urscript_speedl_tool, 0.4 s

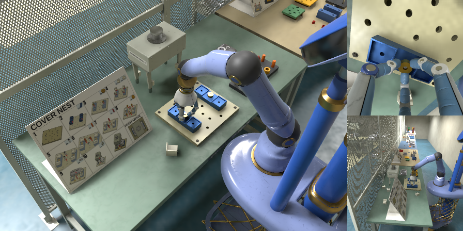R 48 1087 927, -2 100 -1, 65 1 -76, 19, tips 0 -17 147, 16 10 146, -15 8 146. Base. Camera 1146, 0 76 65, 100 0 0

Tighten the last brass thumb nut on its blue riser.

speedl(in_tool([-0.001, -0.001, 0.000, 0.00, 0.00, 0.01]), a=5)
rq_move(211)
set_thumb([0.000, -0.064, 0.029])
set_index([0.061, 0.042, 0.039])
set_middle([-0.060, 0.042, 0.041])
set_base([0.000, 0.000, 0.000])
